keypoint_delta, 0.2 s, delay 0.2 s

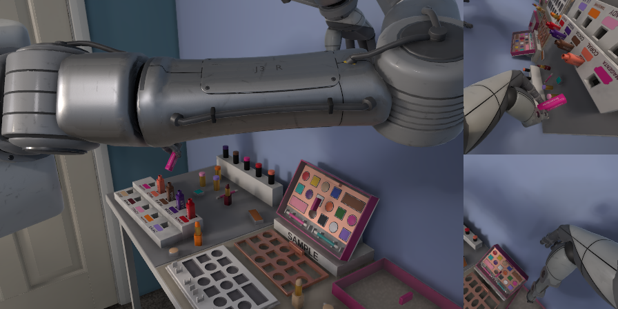R 214 191 807, 0 100 0, 71 0 71, 104, tips 9 -10 133, 25 112 135, 7 113 135, -11 113 131. L -193 499 1194, 34 82 45, -80 0 60, 4, tips 16 -36 134, 17 -65 135, 7 -48 70, -11 -44 62. Camera 614, -1 39 92, 100 3 0

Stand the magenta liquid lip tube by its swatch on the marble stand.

R500500500500500500500500500 L403557428600388535586388534t502480493i504520493m500499497r500498498
